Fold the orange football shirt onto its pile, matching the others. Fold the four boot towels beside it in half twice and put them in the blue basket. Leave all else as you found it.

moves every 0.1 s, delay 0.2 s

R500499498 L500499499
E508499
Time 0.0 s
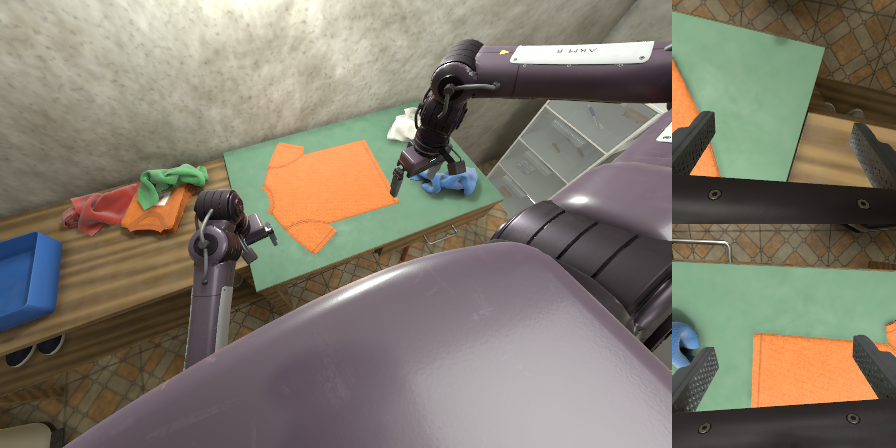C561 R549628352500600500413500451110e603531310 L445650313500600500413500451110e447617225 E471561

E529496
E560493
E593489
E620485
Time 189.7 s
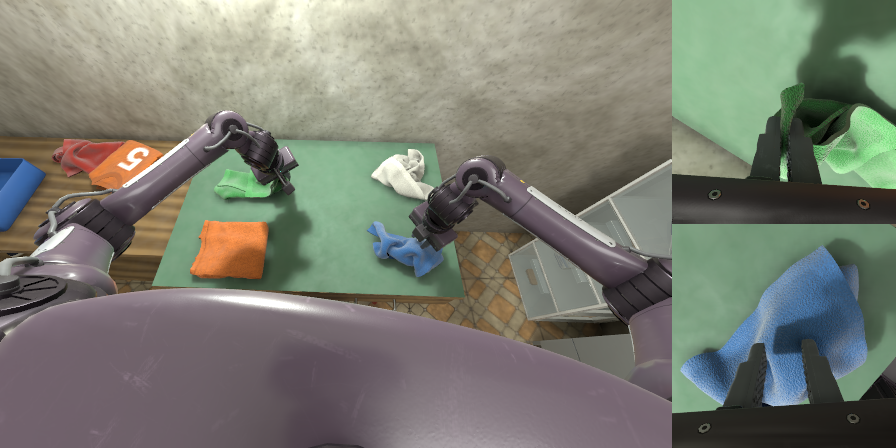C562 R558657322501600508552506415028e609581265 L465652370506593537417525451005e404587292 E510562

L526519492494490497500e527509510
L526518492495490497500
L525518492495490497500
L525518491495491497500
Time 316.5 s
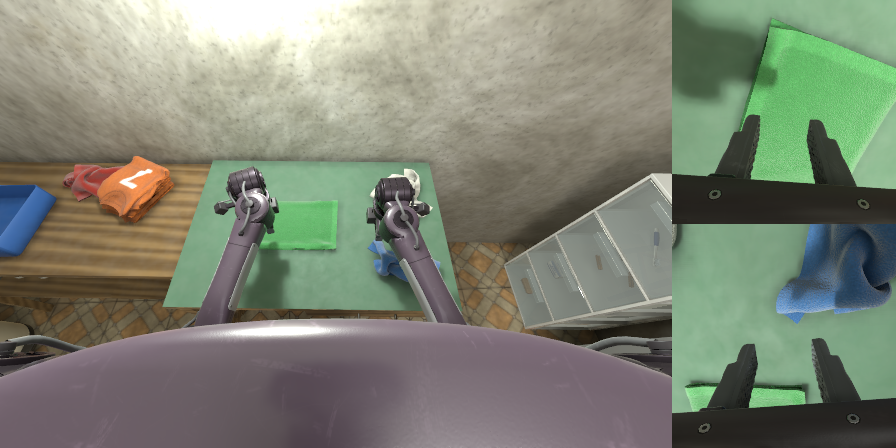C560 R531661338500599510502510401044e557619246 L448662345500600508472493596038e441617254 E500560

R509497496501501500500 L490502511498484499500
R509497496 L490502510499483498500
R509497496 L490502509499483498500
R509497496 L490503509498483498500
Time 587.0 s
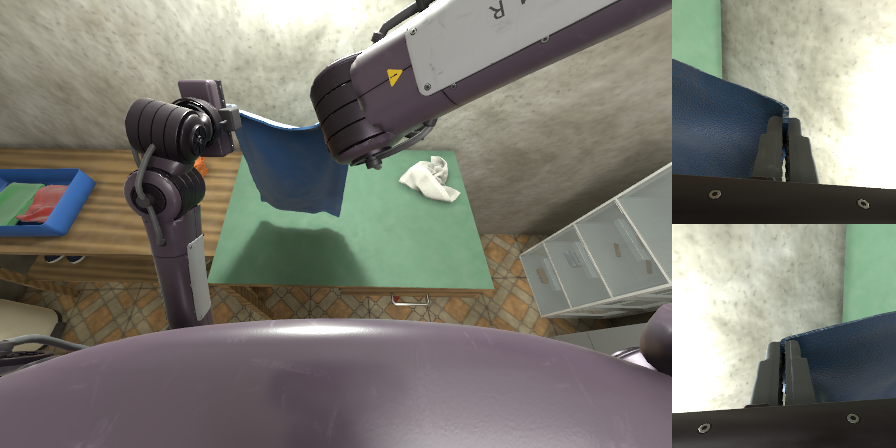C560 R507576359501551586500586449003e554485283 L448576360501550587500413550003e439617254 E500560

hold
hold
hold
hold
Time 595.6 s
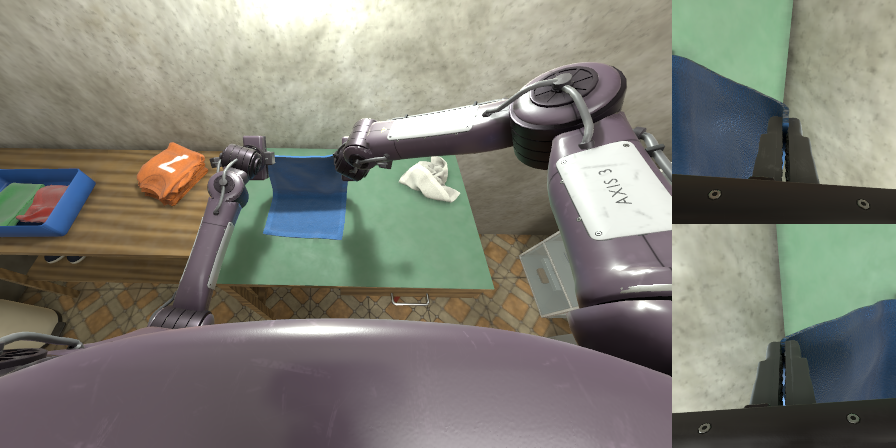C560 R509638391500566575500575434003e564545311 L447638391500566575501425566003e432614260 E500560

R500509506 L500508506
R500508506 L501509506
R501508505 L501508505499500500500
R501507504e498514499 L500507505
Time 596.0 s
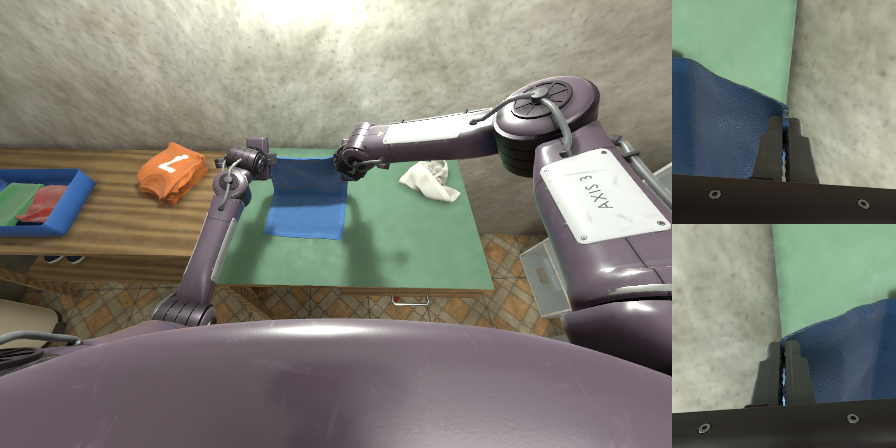C560 R509643394501567575500575433003e562548311 L447643395500567574500426567003e433613263 E500560

R501506503e499513499 L500506504
R502503502e500509499 L501503501
Re497503500
hold
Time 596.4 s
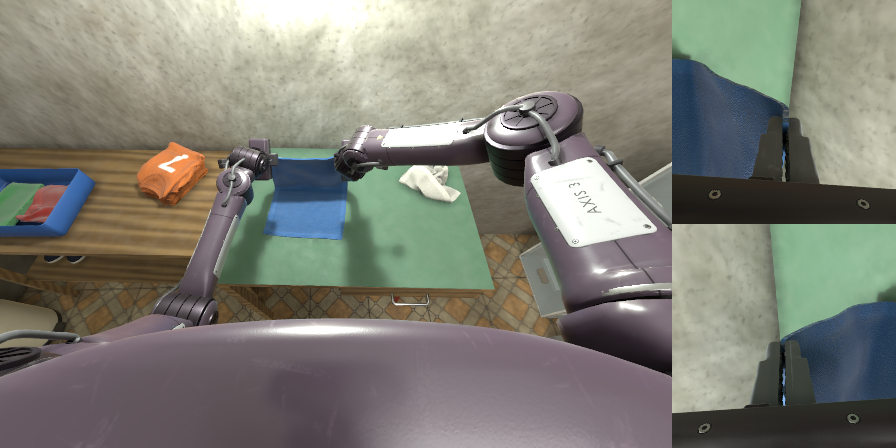C560 R509645396501567574500574433003e562552310 L447645396500567574500426567003e433612265 E500560

R500498498499500500500
hold
hold
hold
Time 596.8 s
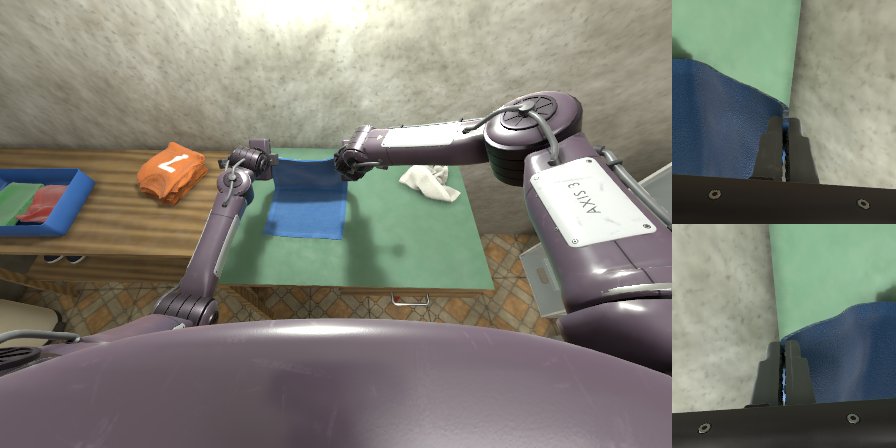C560 R509645396501567574500574433003e561552311 L447645396500567574500426567003e433612265 E500560

hold
hold
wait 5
R500499495499500500500 L500499495498501500500
R499500490498501500500 L499499490497502500500
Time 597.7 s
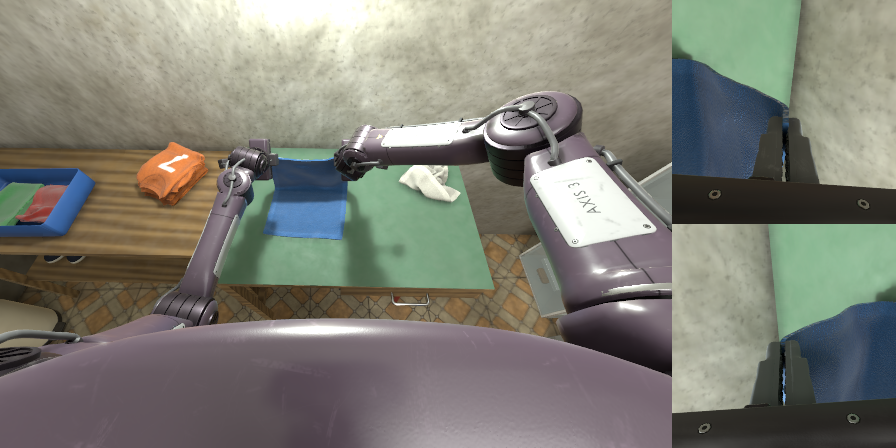C560 R509645396501567574500574433003e561552311 L447645396500567574501426567003e433612265 E500560

R499500487497501500500 L498500487497502500500
R499500485497501500500 L498500486497501501500
R499500485496502500500 L498502486496501501500
R499502484496502500500 L499502486495502500500
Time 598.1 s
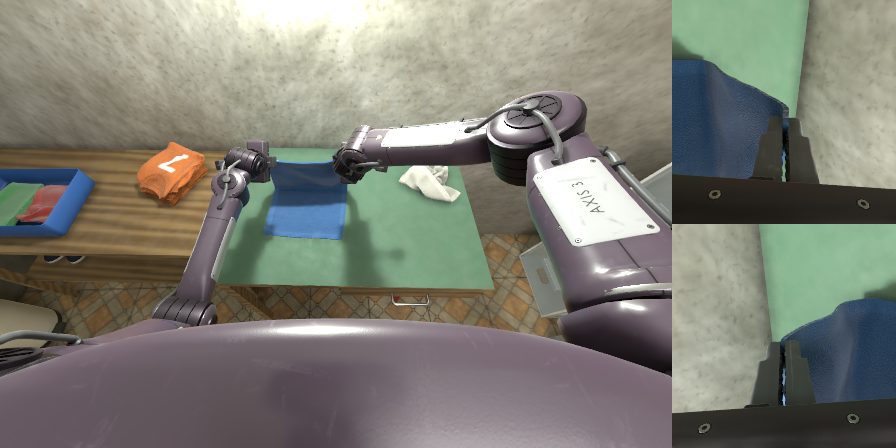C560 R508645390502570571499571430003e563551311 L446645391502571571503429571003e432613262 E500560

R498502483496502501500 L499502485495502500500
R498502483495502501500 L499502484495502500500
R499502483495502500500 L498502484495503500500
R499503482495502500500 L498503483495503501500
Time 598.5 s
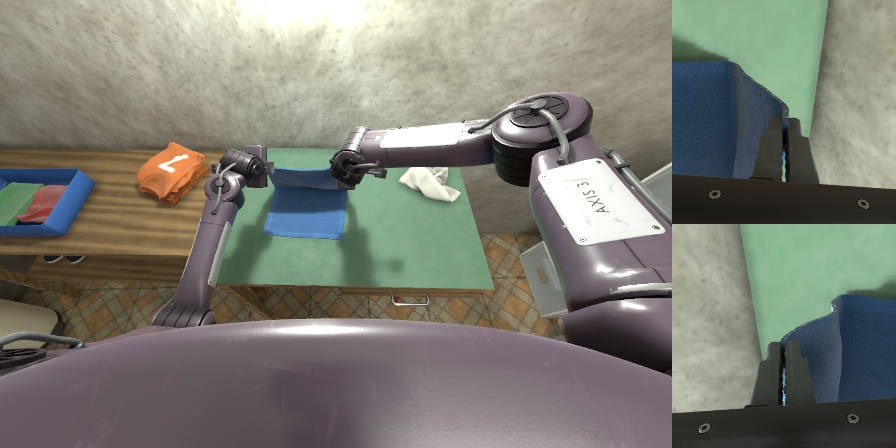C560 R507646384503574567496567426003e564552310 L445646385504575566504434575003e433615259 E500560

R499504482495502500500 L498504484494502501500
R498504482494502500500 L498505484494501500500
R498506482494501500500 L498507484494500500500
R498508482494500501500 L499509484494500501500
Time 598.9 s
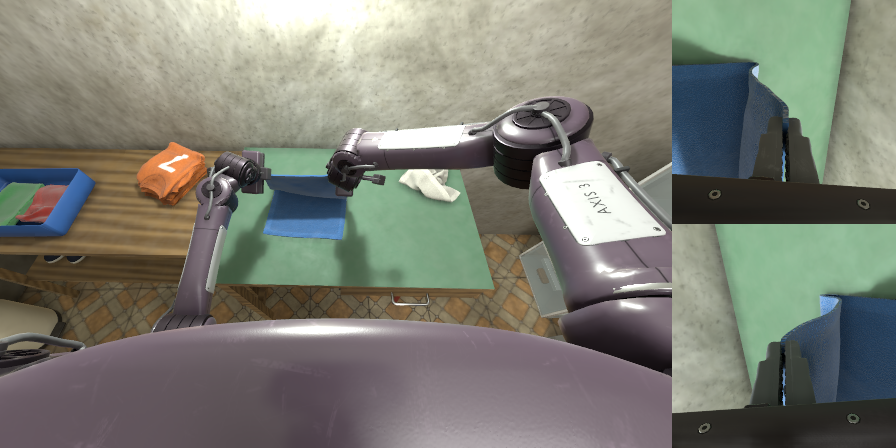C560 R506648376505580560494560420003e564553310 L444649378505581559507441580003e434616257 E500560

R499510483494500501500e499502500 L499511485494500501500
R499512483494500501500 L498514485493500501500
R498514483494500500500 L498516485493500500500
R499515483493500500500 L498516485494500500500
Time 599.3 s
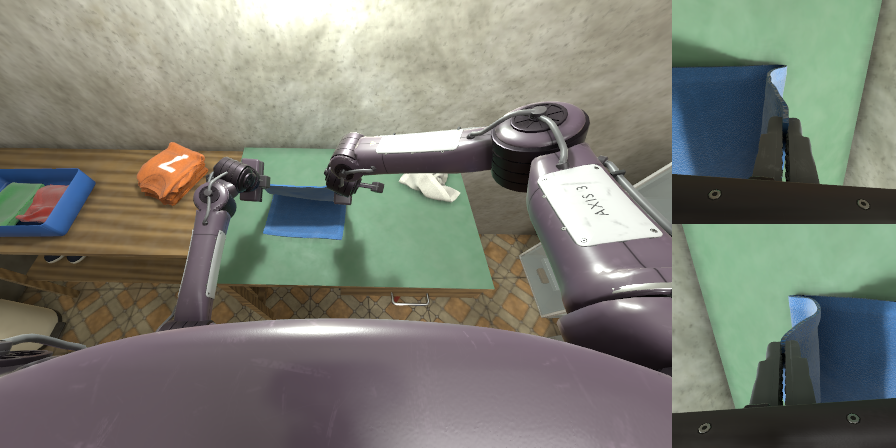C560 R505654369504585553493553415003e564555310 L443655372504586551508449586003e435616254 E500560

R499516483493500501500 L499516486494500501500e504501498
R498517484494500501500 L499517486494500501500
R499518484494500501500 L499517487493500501500
R499517485494500501500 L498516487493500501500
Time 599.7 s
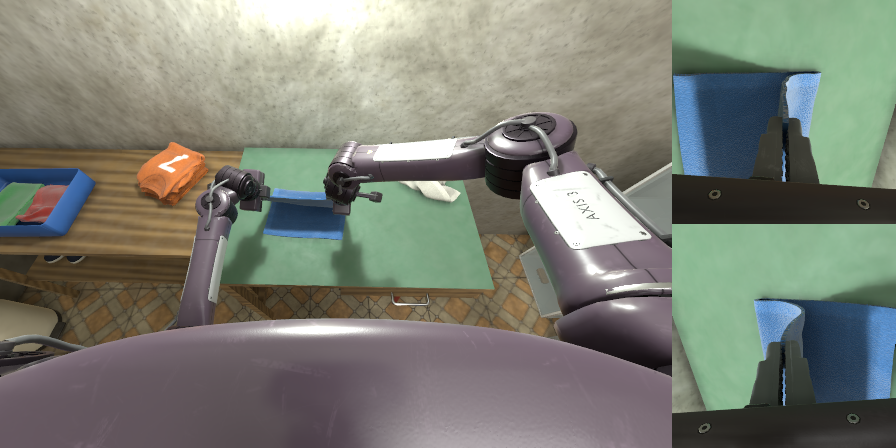C560 R504662362503590544493544411003e563559310 L442663366504590543508457590003e437617252 E500560

R499516486494500500500 L499514488494500500500
R498515486493500500500 L499514488493500500500
R499514486493500501500 L499513488493500501500
R499513486493500501500 L499512489493500501500
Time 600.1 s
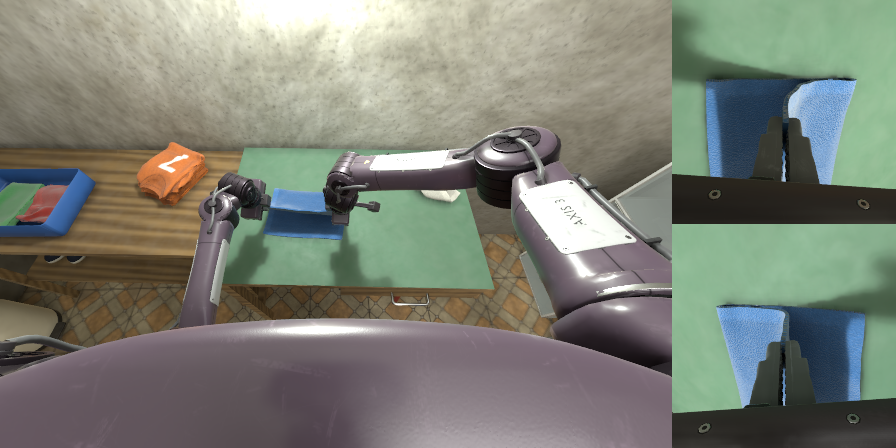C560 R504669356503594535493535407003e561563309 L441670361503594533508466594003e437617252 E500560

R499513487493500501500 L499513489493500501500
R499513487493500501500 L499512490493500501500
R499513489493500500500 L499512491494500501500
R499513490493500500500e489506498 L500511493494500500500
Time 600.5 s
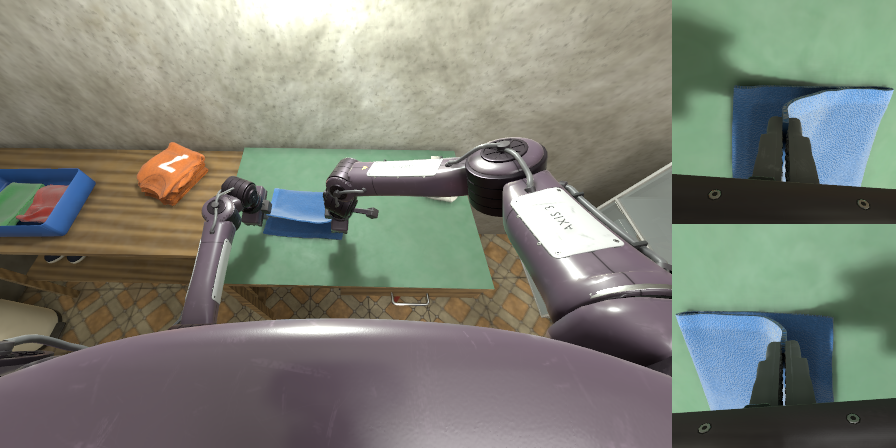C560 R503674352502596527492527404003e560567308 L441675357502597525508475596003e437617254 E500560

R500512492494500501500e489505499 L500511495494500500500
R500511494494500501500e492507497 L500511496495500501500
R501511496495500501500e491509497 L500510496495500501500
R501511496496500500500 L500509496495500500500
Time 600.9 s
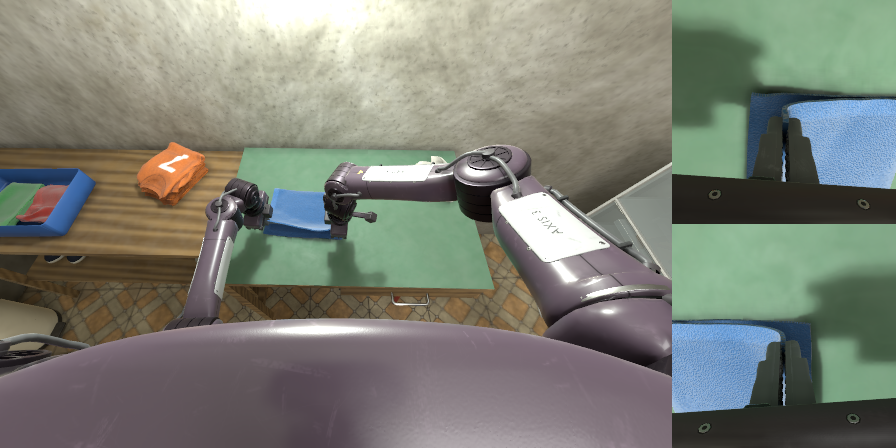C560 R503681348501599516492516402003e556570307 L440681355501599516509484598003e437616257 E500560

R500509497496500500500 L500509497496500500500
R500508497496500500500 L500508498497500501500
R501504498 L500504498
R501501498
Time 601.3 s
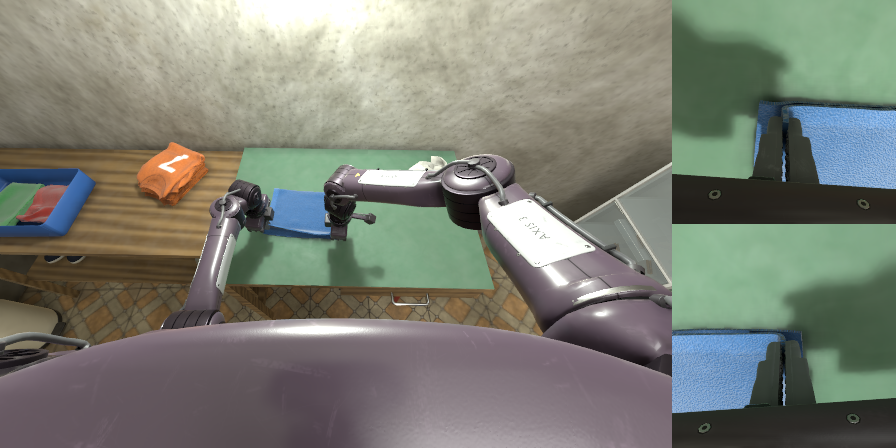C560 R502685348501599511492511401003e552573306 L440685354501599511509489599003e437615260 E500560

hold
hold
R501499497500500500510 L501499497500500500510
R501499495500500500518 L500499495500500500518
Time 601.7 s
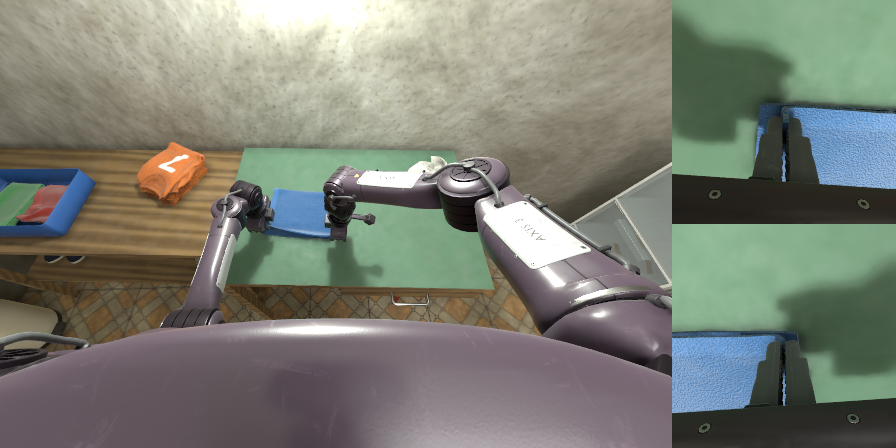C560 R502686347501599511492511401003e552573305 L440685354501599511509489599003e437615260 E500560

R501499494 L500498494
R501498494500500500527 L500498494500500500527
R500498494 L501498494
R500498494500500501521 L501499494499500500510
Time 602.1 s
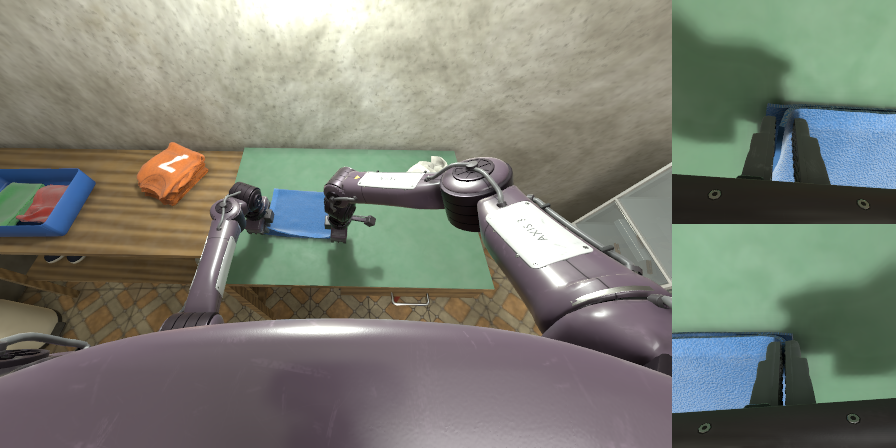C560 R503685345501599511492511401024e554573306 L440685352501599511509489599030e437616257 E500560

R500499494 L500499495
R501498495 L500497495
R501494496 L501494496
R501490498 L501490498
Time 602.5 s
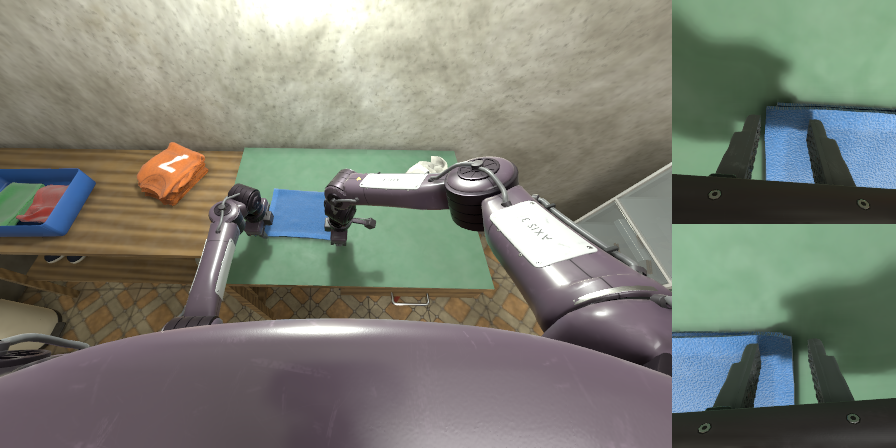C560 R502685343500599511492511401038e555573306 L440684350501600510509490599038e437616256 E500560

R500489499 L501488499
R501489499 L501488499
R501489499 L500489499
R501488499 L500489499
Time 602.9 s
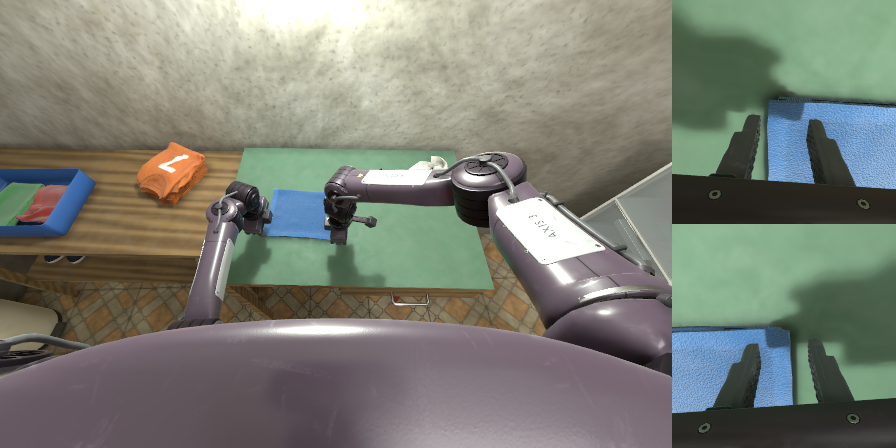C560 R502680343500599511492511401038e557571307 L440680350501600510509490599038e439616255 E500560

R500488499 L501489499
R501488499500501500514 L501489499
R505490500500504500500 L500491500500504500500
R509491502500507501500 L499493501500508500500
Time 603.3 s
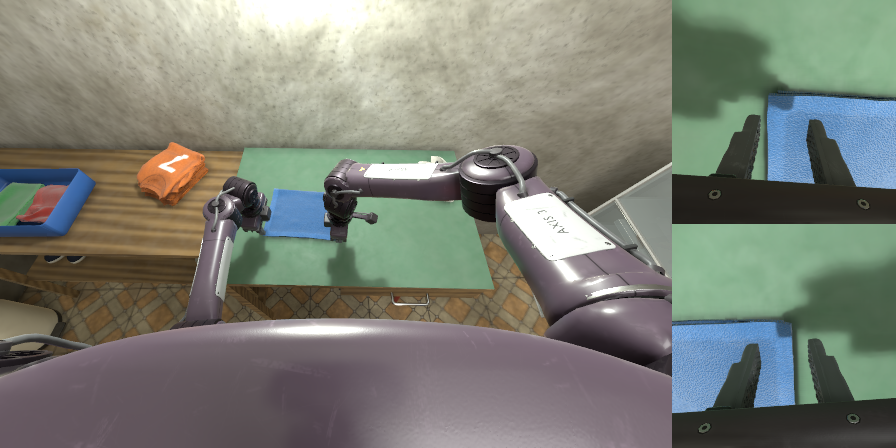C560 R502676343500599511491511401038e559568307 L440676350501600510509490599038e440617255 E500560

R511490503500509501500 L499494503500510501500
R513489503500510501500 L499494503500511501500
R515489502500512502500 L498494503500512501500
R515489503500513502500e513494500 L499494503499513501500
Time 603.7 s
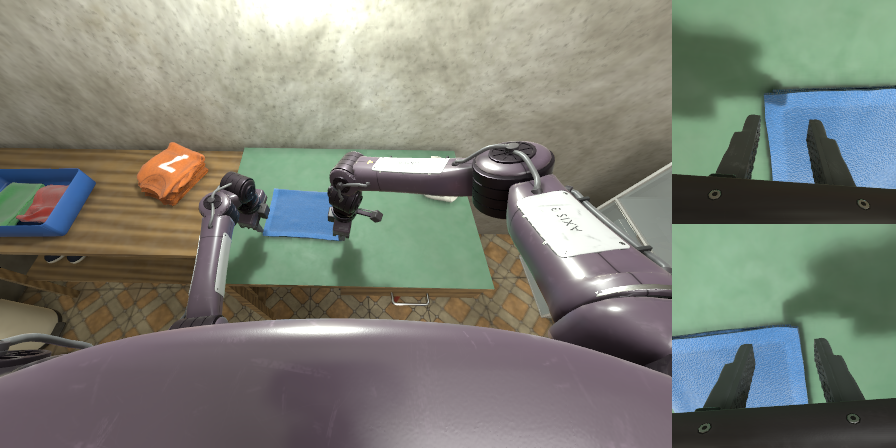C560 R507671345500599511476511403052e564567307 L439673351502600509525490596038e440616257 E500560

R516490502500513502500 L499494503499514500500
R516491502500514502500 L499494504500515500500
R517493502500515501500 L499495504500516501500
R516493501500516501500 L499495504499517501500
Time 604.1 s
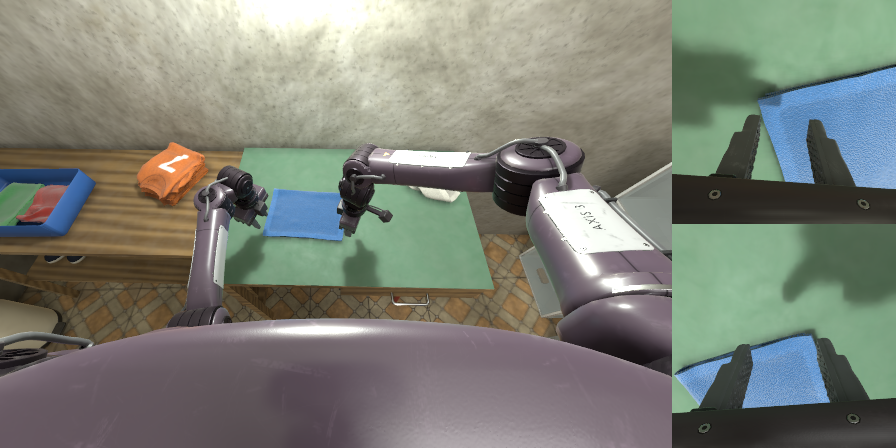C560 R514667346500599511456510411052e572565307 L438671353503600508546491588038e440615261 E500560

R516494501500516502500 L499496505499517500500
R517494500500516502500 L500498506500517500500
R518494500500517502500 L500499506500517500500
R517494501500517502500 L500499506500518500500
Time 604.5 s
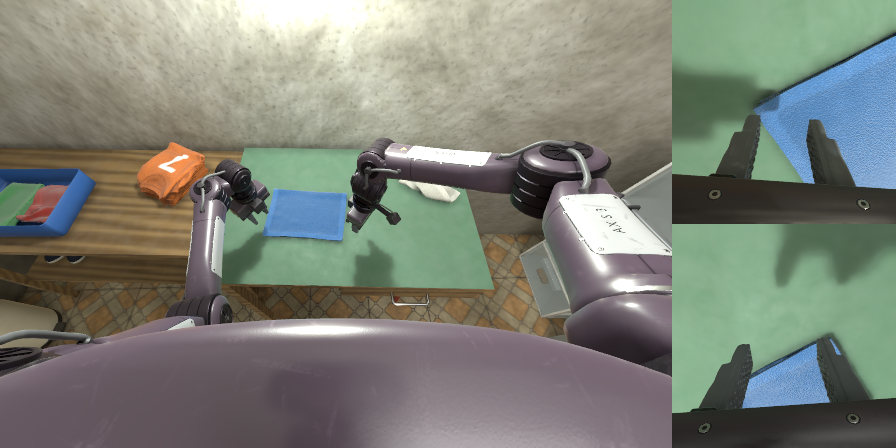C560 R522665347500599511435508425052e578565305 L438670356504600506568493573038e439613266 E500560

R516494501500517502500 L500499505500518500500
R516495501500517502500 L501499506499518500500
R516495501500517502500 L502500506499518500500
R516496501500517501500e509498497 L502501506500517499500e495492514
